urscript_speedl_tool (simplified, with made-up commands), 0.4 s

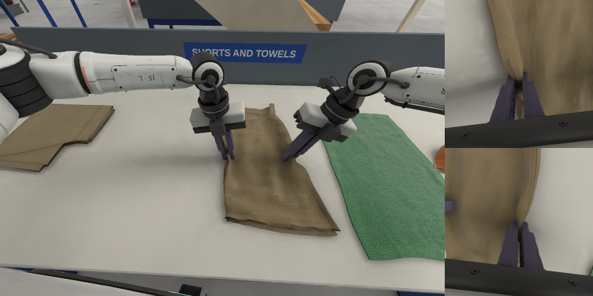R 194 413 328, -33 94 2, 94 33 -5, 5. L 18 422 344, 20 98 -2, 98 -20 -5, 12. Base. Head 9 49. Camera 1245, 0 75 66, 100 0 0

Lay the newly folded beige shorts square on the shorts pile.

right: speedl(in_tool([0.000, -0.016, -0.046, 0.00, 0.00, 0.00]), a=5)
right: rq_move(255)
left: speedl(in_tool([0.002, 0.006, -0.030, 0.00, 0.00, 0.00]), a=5)
left: rq_move(242)
set_base([0.000, 0.000, 0.000])
set_head([0.00, 0.00])
